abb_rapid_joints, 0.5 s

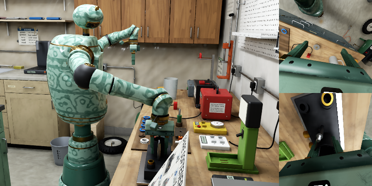R joints 74 80 -88 86 112 -85 -51, 398 -542 70, 0 0 -100, -99 14 0, 40. L joints 135 79 -107 130 157 -129 98, 309 341 310, 0 0 -100, 0 100 0, 110. Torso joints 415. Base. Camera 276 -1489 542, 4 97 -24, 100 -4 1
T_ROB_R: MoveAbsJ [74.0,80.0,-88.4,86.1,112.3,-85.1,-50.9], vmax, fine, tool0;
T_ROB_R: g_MoveTo 40.3;
T_ROB_L: MoveAbsJ [134.6,79.2,-107.4,129.8,156.6,-128.7,98.0], vmax, fine, tool0;
T_ROB_L: g_MoveTo 110.0;
Set_torso [415.4];
Set_base [0.0,0.0,0.0];

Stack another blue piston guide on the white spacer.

T_ROB_R: MoveAbsJ [74.5,80.4,-88.0,86.6,112.8,-86.3,-50.4], vmax, fine, tool0;
T_ROB_R: g_MoveTo 55.3;
Set_base [0.0,-0.2,0.0];
